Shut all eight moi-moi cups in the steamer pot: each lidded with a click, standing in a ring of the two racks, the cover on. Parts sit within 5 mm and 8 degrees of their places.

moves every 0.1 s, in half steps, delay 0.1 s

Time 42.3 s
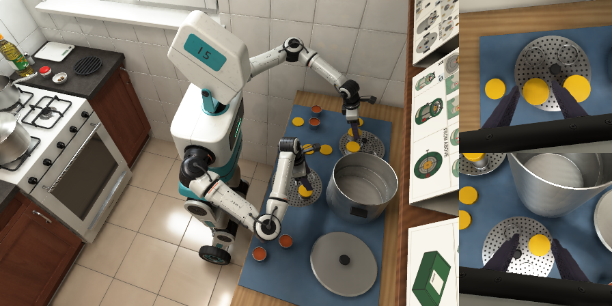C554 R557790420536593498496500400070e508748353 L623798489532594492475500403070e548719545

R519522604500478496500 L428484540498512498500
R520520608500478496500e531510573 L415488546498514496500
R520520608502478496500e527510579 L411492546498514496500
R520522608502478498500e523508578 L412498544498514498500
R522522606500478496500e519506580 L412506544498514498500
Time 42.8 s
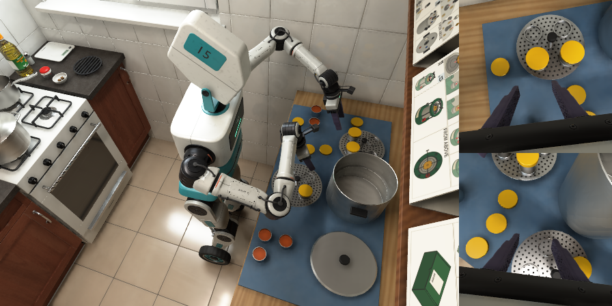C554 R563797450538592507517500401070e517750373 L603792500535593487465500406070e535717565

R522522606502478496500 L411516546500514498500
R519520600502480496500 L411520546500514498500
R516516584502482496500 L412524544498514500500
R512510561502486496500 L412526544498514500500
R507504529 L414526544498514498500
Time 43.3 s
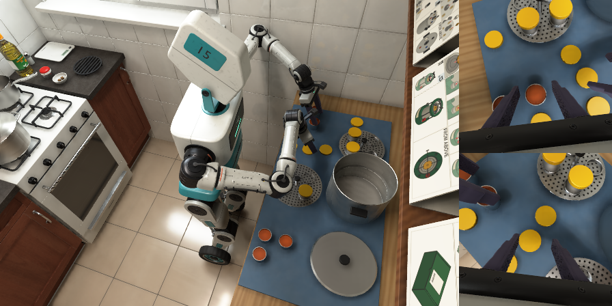C554 R568802475539591513533500406070e521750394 L581796511535592482454500411070e512724583

L420524541498512498500
L435520534498510498500e404528517
L454514522500508500500e431526510
L479506510e472510503
hold
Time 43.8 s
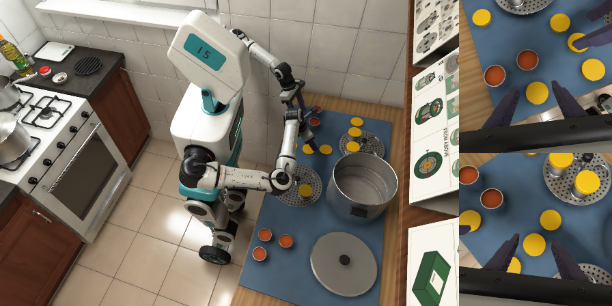C554 R569802478539591515536500407070e521749396 L561802521535591476445500417070e486733590

hold
hold
R500522500 L500522502
R500542500 L500544502
R500546498e492526501 L500548500
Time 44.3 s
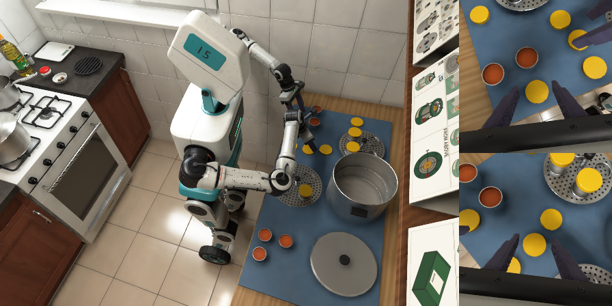C554 R569804478539591515536500407070e521750396 L562804522535591477445500417070e486732590

R500540500e492524501 L500540500
R500530500e494518501 L500528500498500498500
R500518500 L500518500e504492500
R500508500 L500510500500500500500
L500502500
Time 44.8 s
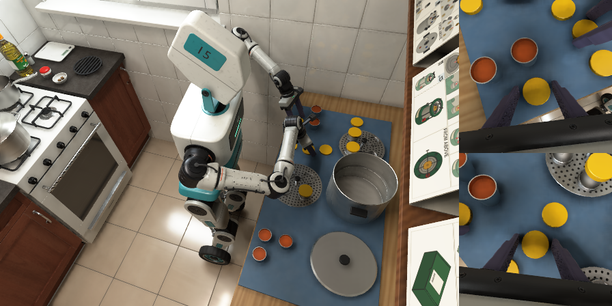C554 R569814478539591515536500407070e519755397 L561814522535590476445500417070e488731590

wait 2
R500500500500500500460 L500500500500500500460
R500500500500500500460 L500500500500500500460
R500500500500500500460 L500500500500500500460
hold
R500500500500500500460 L500500500500500500460
R500500500500500500490 L500500500500500500490
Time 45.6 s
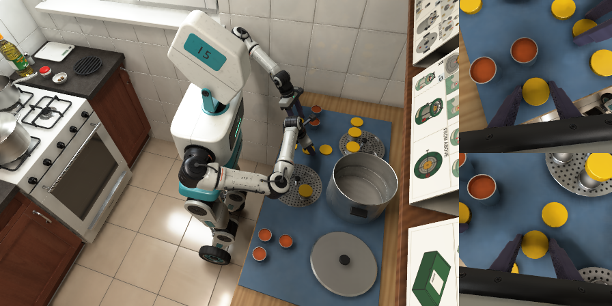C554 R569814478539591515536500407058e519755396 L562814522535591476445500417058e488730590

R500496500500500500490 L500498500500500500490
R500482500500500500490 L500484500500500500490
R496468496500502500500 L500464498
R485464470500514500500 L509444495502496502500
R471466443498528502500 L519436492504492504500
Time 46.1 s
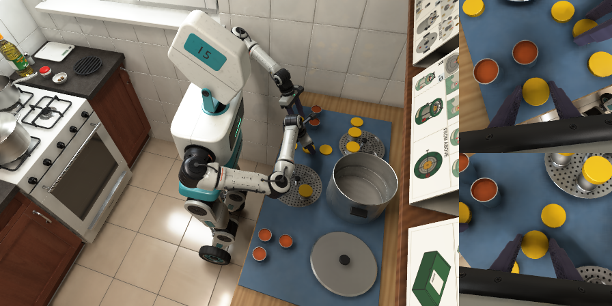C554 R569810478539591515536500407058e520754396 L562810522535590476445500417058e487730590

R462470428498536504500 L538446483505486509500
R459470424497538506500e496504461 L552464477507480513500
R461470424499538506500e496500461 L561482471507478515500
R461470422500538504500e502474456 L561494471507478513500
R459472422498538504500e508446453 L550498477505480511500
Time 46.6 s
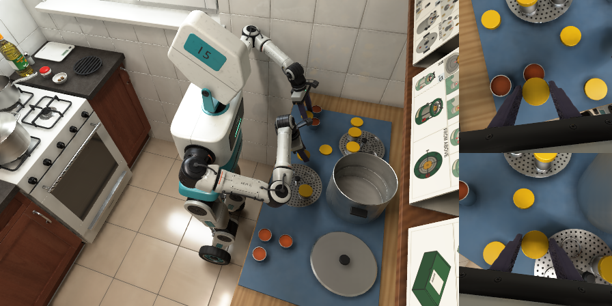C554 R560802462540592504509500400058e519753385 L571798518530594484455499410058e506726585

R457476424497538506500e507436448 L536500481503486506500
R457480424499538506500e502434454 L521500492502494502500
R457486424499538506500e496440451
R459492424499538506500e491450449 L500500500500500500500
R459498422499538506500e486450451
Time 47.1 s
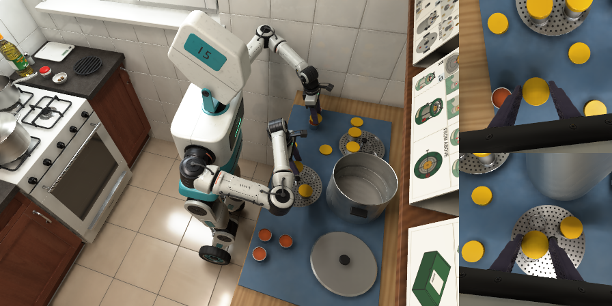C554 R547795439536593489470500404058e520738371 L581798513525596491467500405058e520723579

R459502422502538504500e481448446
R457504424502538504500e477462446
R457504424502538504500
R459504424502538504500e471488447
R459504424502538504500e465476449
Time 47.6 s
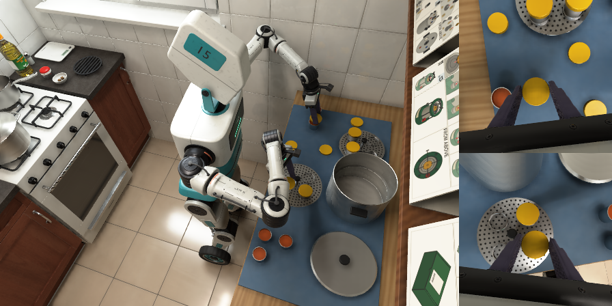C554 R536795418527594480439501421058e514728357 L581798513525596492467500405058e520723578

R459504424502538504500
R459504424502538504500
R459504424502536504500
R459502426502536502500
R459504426502538502500
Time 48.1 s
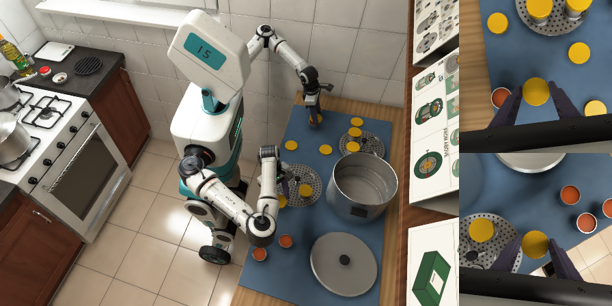C554 R525796397516595475415500447058e501726341 L581798513525596491467500405058e520722578

R461504424502538502500
R461504424502536502500
R459504426502536502500
R461504426502536502500
R466502437502532500500
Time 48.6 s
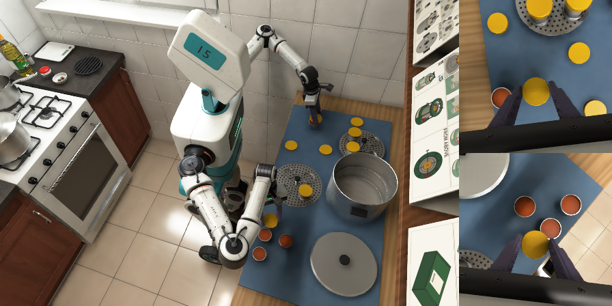C554 R513797377505596474402500480058e479727326 L581798513525596491467500405058e520722578

R474502453502524500500
R486500475500512500500
R497500492
hold
hold
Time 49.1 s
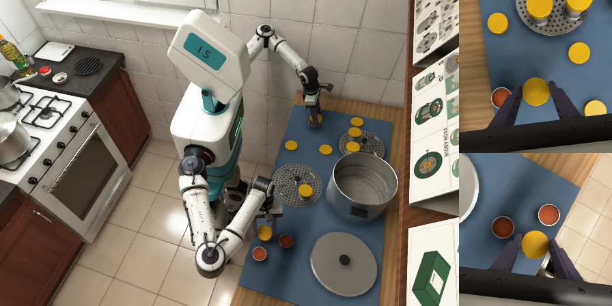C554 R507798366501597475400500498058e465727321 L581798513525596492467500405058e520722578

R502516498 L500516500
R502530498498500502500 L500528502
R502528500 L500526502
R502514502 L498516500
R499506506 L494508501
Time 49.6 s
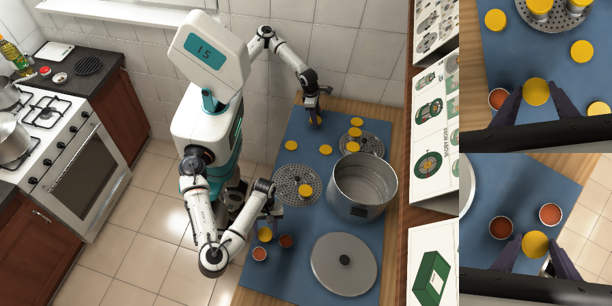C554 R508802366500596473400499498058e467729322 L581802513525597492467500406058e520723578

R499504510 L490502503
R501504510 L489502505
R501504510 L492504503
R499504506492500499500e529498511 L494508501497500494500
R500506504482500498500e552498519 L496510502494500483500
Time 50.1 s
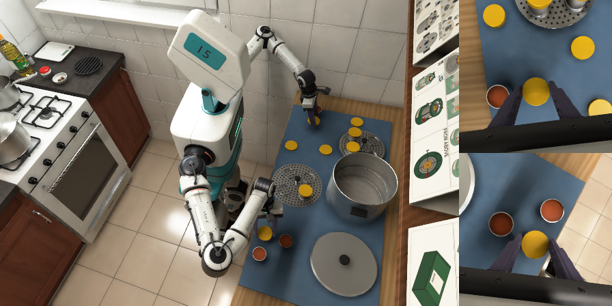C554 R508804368500596473400499498058e469730322 L579803514525596492467500405058e519724579

R500514502478500498500 L498514502492500477500
R500522502478500500500 L498522502494500479500
R500526500488500501500 L498526500497500490500
R500532500 L498532500
hold
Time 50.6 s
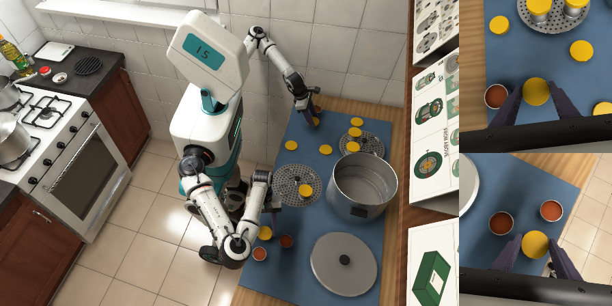C554 R508805368501590456400501498058e483731328 L578805514541590486467500405058e510727584

R500524500 L498528502
R500506500 L498512502
R500486500e494482497 L498494500
R499460492e489458491 L506466499
R497440484e481444490 L514442495e504494498
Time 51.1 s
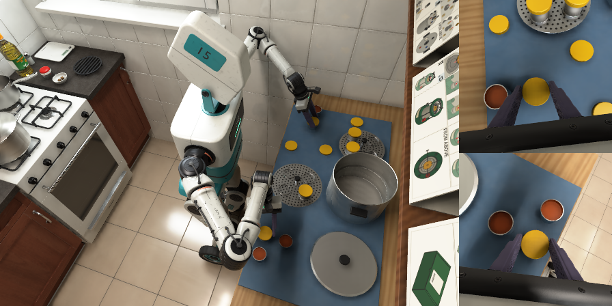C554 R508806369501590457400500498058e483730328 L579805514541590486467500405058e510727584

R499458488e484462495 L510456497e502490498
Le500492498
hold
hold
hold
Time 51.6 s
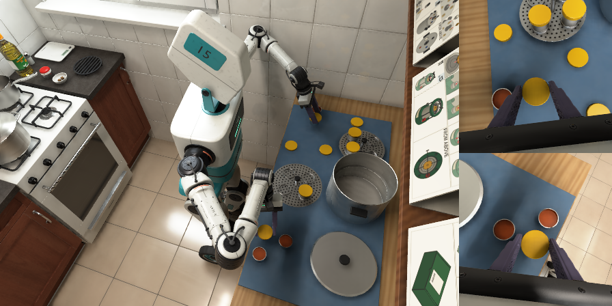C554 R508797366501591458400500498058e480723326 L580797513540591486467500405058e511726583

R520492526500490500500e534486519
R543486554500478500500e568468542
R559480576498468500500e585466556
R565478584498464500500e584470566 L500500500498500500500
R566476588500462500500e575456575
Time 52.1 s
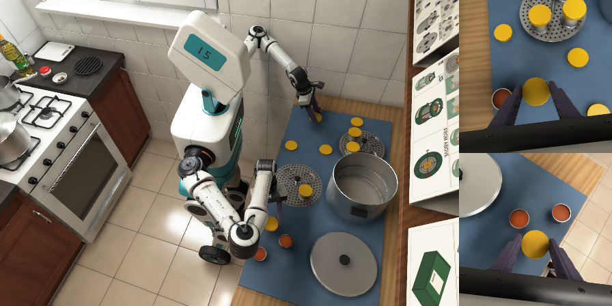C554 R516794376507590457401500483058e492718334 L580797513540591487467500405058e511726583

R568476589500462498500e562456572
R568476589500462498500e552472569
R568476589500462500500e544482562
R568478589502462500500
R570478589502462498500
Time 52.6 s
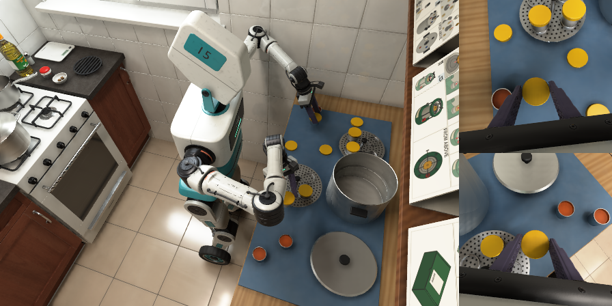C554 R535788400521590461414499450058e510709354 L580797513540591486467500405058e511726584

R570480589500460498500
R570482589500460498500
R568488589500462498500
R567500584500464496500
R554538567500470496500
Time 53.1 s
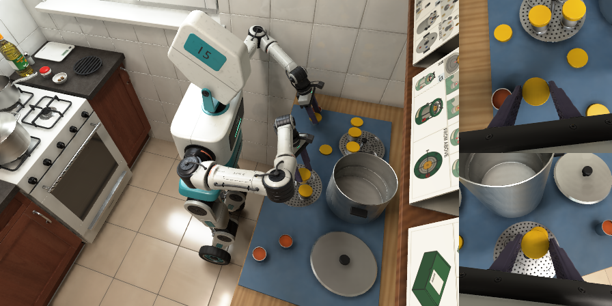C554 R552783422532590470434499425058e518708372 L580797513540591486468500405058e511726584

R538574548502478498500
R520580524502488498500
R507568509
R502540500
R500514498500500500500
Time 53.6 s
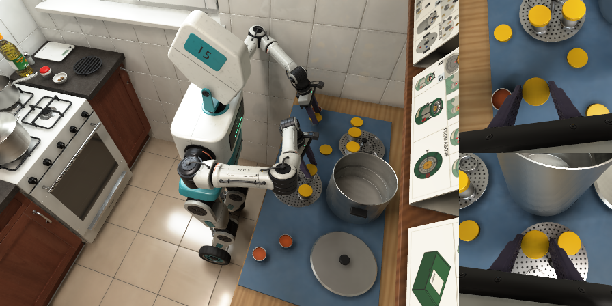C554 R563798436539589478451500413058e522717381 L580797513540591486467500405058e511726584

hold
hold
R500510498
R500520498502500502500
R500522500
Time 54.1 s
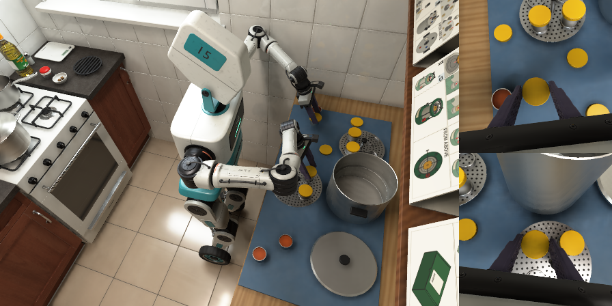C554 R563801436539589478451500413058e523719381 L580797513540591486467499405058e511726584

R500516500
R500512500
R500510500
hold
hold
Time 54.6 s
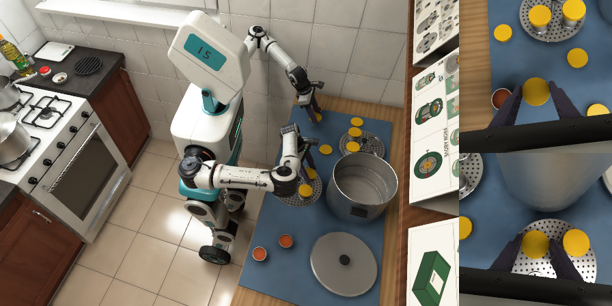C554 R563805436538590479451500413058e523721381 L580797513540591486467499405058e511726584

R498502500500500500512
hold
hold
hold
hold
hold
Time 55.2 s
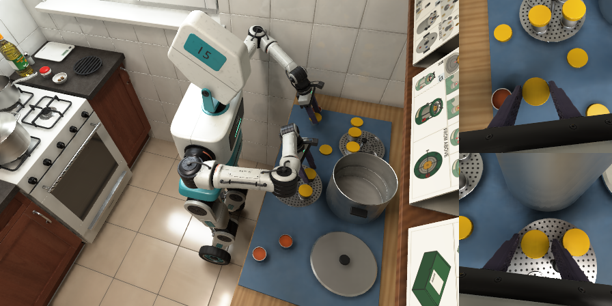C554 R563806436539590479451500413070e523721381 L580797513540591486467499405058e511726584

R500490500
R500474500
R507466511500492500500
R518468528500480498500
R526478541498470498500
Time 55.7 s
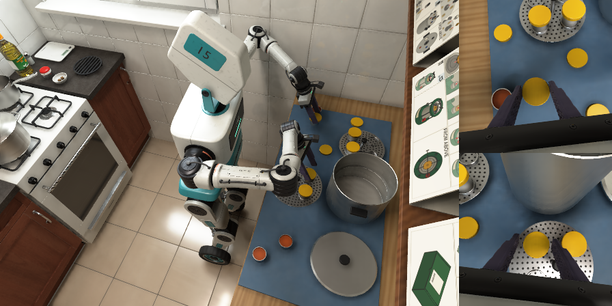C554 R564800438540590481455500410070e523719380 L580797513540591486467500405058e511726584

R530490547498464498500
R531498551500464498500
R531502551500464496500
R532502549500462496500
R530504549500462498500
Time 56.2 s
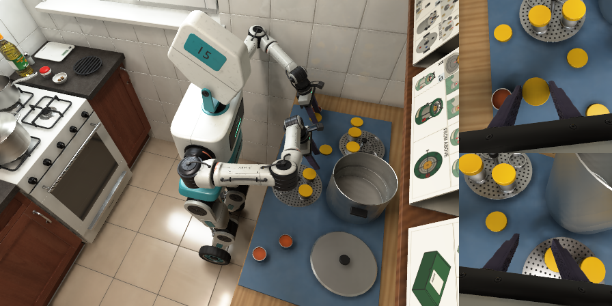C554 R572799451546589494487500401070e523718385 L580797513540591486467500405058e511726584

R532506549500464498500
R531506551502464496500
R532506549502464496500
R530506549502462496500
R529508551502462496500
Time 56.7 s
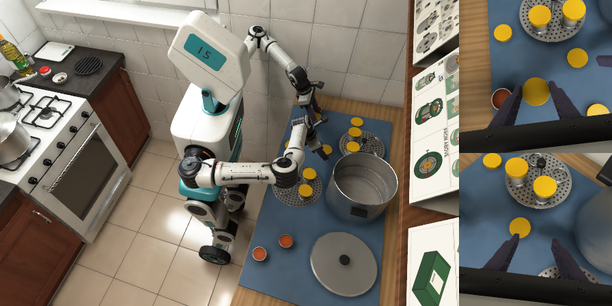C554 R580800463547588509519500402070e524721389 L580797513540591486467500405058e511726584

R532508549502464496500
R528508545500468498500
R523506536500472498500
R516504524502482498500
R507502509502492498500
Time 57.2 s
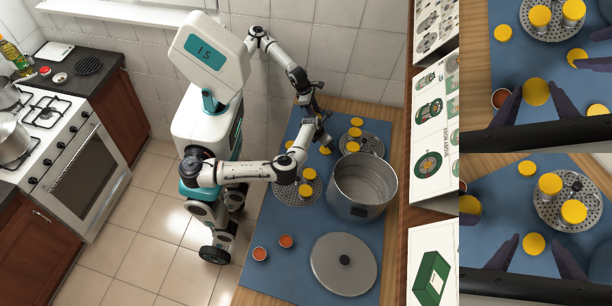C554 R588802476543587524549500413070e525726395 L580797513540591486467500405058e511726584

hold
hold
hold
R500520498
R502540498498502500500
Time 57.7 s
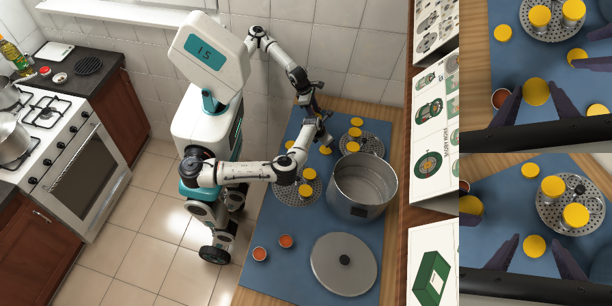C554 R589803477543586526552500415070e525727395 L580797513540591486467499405058e511726584

R502546498
R500538500500500500500
R498528500
R500516500
R500508500
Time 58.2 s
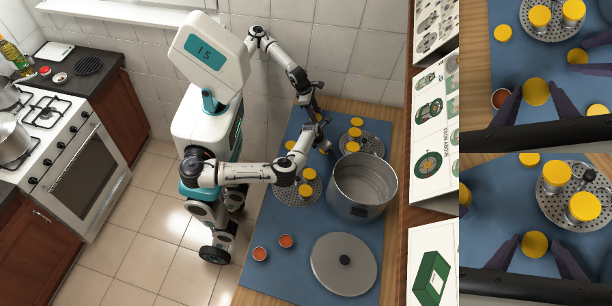C554 R589813476543587526551500414070e524733396 L580797513540591486467500405058e511726584

R500502500
hold
hold
R500500500500500500460
R500500500500500500460
R500500500500500500460
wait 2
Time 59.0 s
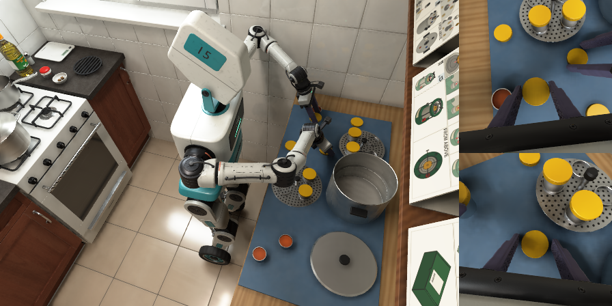C554 R589814476543587526551500414062e524733397 L580797513540591486467500405058e511726584

R500500500500500500490
R500490500500500500490 L513494493
R500474500500500500490 L538482483502498500500e538484479
R492460481500502500500 L559470471e557474469
R475454449500504502500 L574462463500496500500e568472456
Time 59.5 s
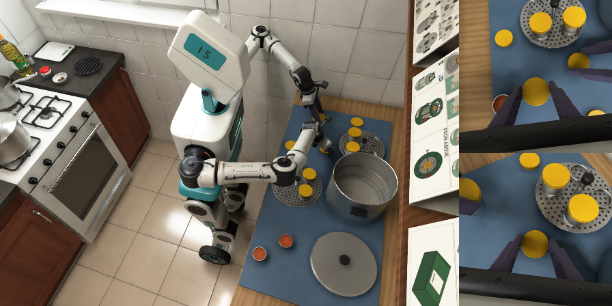C554 R589810476543587526551500414058e524732396 L586794511540591487468500405058e514725582

R461452422498506504500 L582460459500496498500
R454458409497508506500 L584458460500496498500
R451468405497508506500 L584462460
R449478401497508506500 L586466460500496498500
R449486397497508506500 L586470458
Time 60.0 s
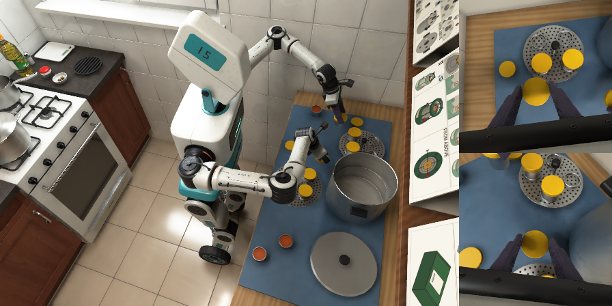C554 R577799454543588522546500411058e521721375 L608784499540591488471500404058e533718568

R447494397497510506500 L588476458500496498500e551484430
R447500399497510506500 L588490458e549492424
R447502397497508506500 L588506458500496498500e548500416
R447502397497508506500 L582530461e542514417
R447502397497510506500 L576550465500498496500e535534423
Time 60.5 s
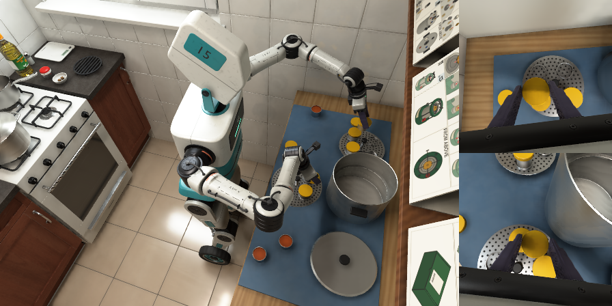C554 R563797426541590517538500408058e509716351 L632782487540591489475500403058e547715546

R449502397495510506500 L561560473500496496500e526542434
R449502397495508506500 L544556482e519534446
R447502397497508506500 L527538490
R447502399499510506500 L510518499
R447502399497510506500e400504451
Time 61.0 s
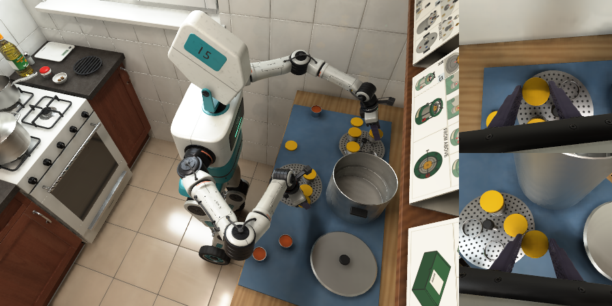C554 R550797401539591513531500405058e486716331 L644794482541591490476500403058e554724529

R449500399497508506500e397506460 L500500502
R449500399497508506500
R447502397497510506500
R452502407497510506500
R461500424498506504500
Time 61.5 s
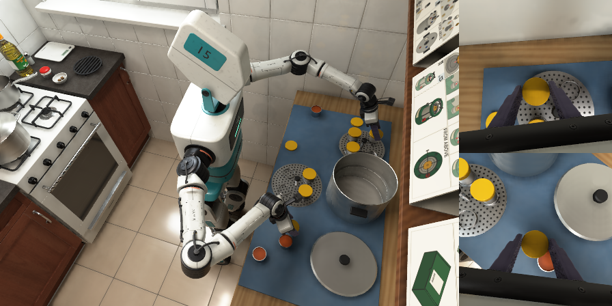C554 R536797373535593509523500403058e456720320 L644795482541591490476500403058e554724529

R477500450498504504500
R490502477
hold
R500500500
hold
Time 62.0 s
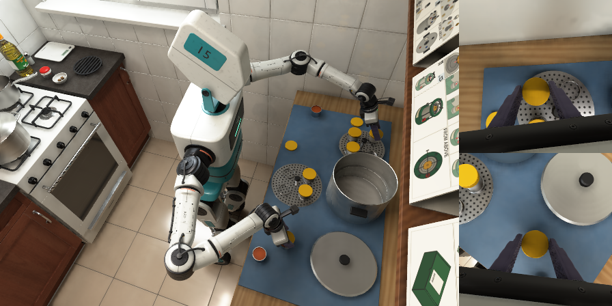C554 R530797362533594506519500402058e444723319 L644795482541591490476500403058e554724529

R500508500 L500504500
R502522500 L498512502
R502528500502500498500 L498520502
R500520500 L500520502
R496510500 L500516500
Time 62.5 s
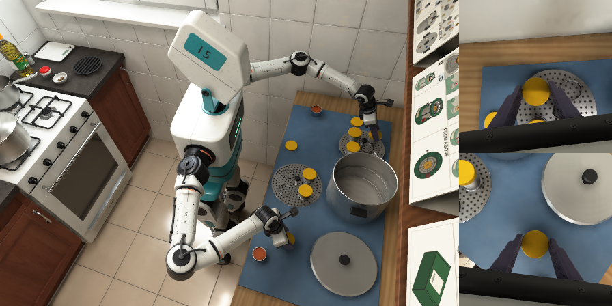C554 R530801362534594507519500402058e444724319 L644797482541591490476500403058e554725529

R492504497 L500510500
R490502497 L500506500
R490502499
R492506499500500496500
R494508499501500486500
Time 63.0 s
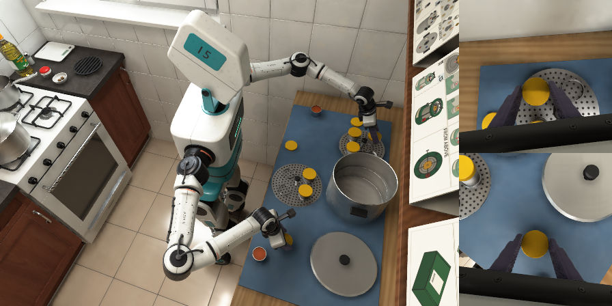C554 R528803362535594507519500402058e442725319 L644800482541591490476500403058e554726529

R496510500504500480500
R498518500506500478500
R498524500504500482500
R496528500
R496530498
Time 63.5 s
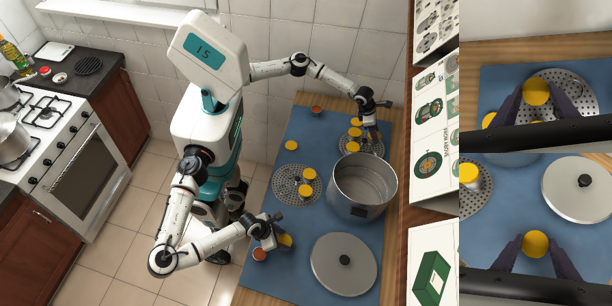C554 R528805362550586509519499402058e430728321 L644800482542590490476500403058e554726529

hold
R496520500
R496504500
R502480500
R512450503
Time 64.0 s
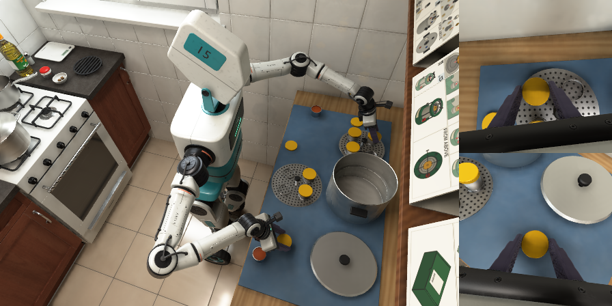C554 R527805362550586509519500402058e429729321 L644800482541590490476500403058e554726529

R516448503
R508474503
R502494500
hold
hold
R504482526500498500500 L500500500500500500512
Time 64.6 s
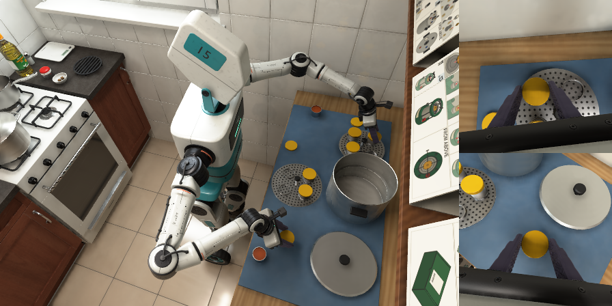C554 R529797362549587510519500402058e431728321 L644800482541591490476500403058e554726529

R509464557502494500500
R515456580500492500500
R518454592500492498500
R525456599500492498500
R531464599502490498500e615454513 L500498500
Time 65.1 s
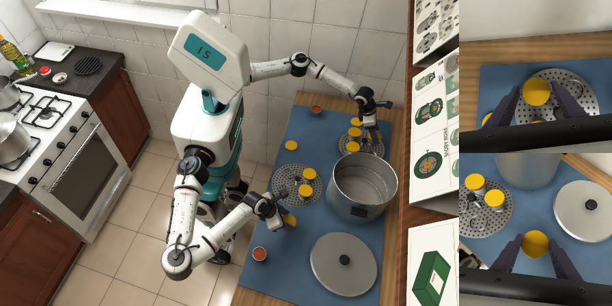C554 R532789375549586512523500403058e444723319 L644800482541591490476500403070e554726529

R539476600502490500500 L500484500
R545484599502490498500 L497468506498500500500
R545492601502490498500 L491464535498498500500
R539498602502490498500 L482474569500496502500
R522500606500490498500e603484562 L478494588500494502500
